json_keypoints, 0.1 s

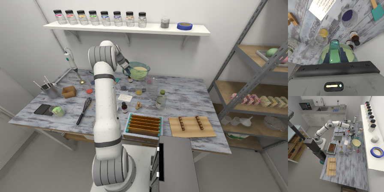R 150 -699 216, -29 -22 -93, 66 -75 -3, 23. Base. Head -84 47. Camera -68 69 757, 7 -68 -73, -99 -11 0
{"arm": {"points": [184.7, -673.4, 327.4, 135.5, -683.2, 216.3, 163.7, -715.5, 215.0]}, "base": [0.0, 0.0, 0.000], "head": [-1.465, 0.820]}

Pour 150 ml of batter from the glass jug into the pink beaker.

{"arm": {"points": [189.5, -667.0, 330.3, 143.0, -690.6, 221.7, 156.1, -705.7, 221.2]}, "base": [0.1, 0.0, 0.000]}
